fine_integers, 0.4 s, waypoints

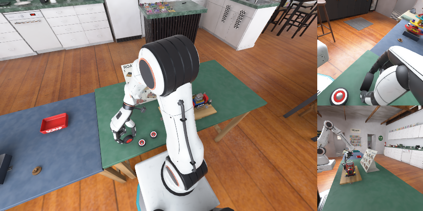R 350 181 42, -30 -6 -95, -21 98 0, 30, tips 21 31 177, 21 103 178, 9 62 96, -14 57 86, -30 57 78. Base. Camera 11 128 733, 56 -24 -79, -39 -92 0
35016,18115,4184,2920,-28145,449,3019,2116,3104,17654,2087,10345,17764,918,6160,9625,-1359,5685,8625,-2982,5694,7753,0,0,0

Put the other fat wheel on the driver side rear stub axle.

36021,15989,12541,2677,-28156,428,1577,2276,5099,17252,2327,8371,17369,920,6283,9013,-1452,5852,8037,-3026,5875,7300,0,4,0
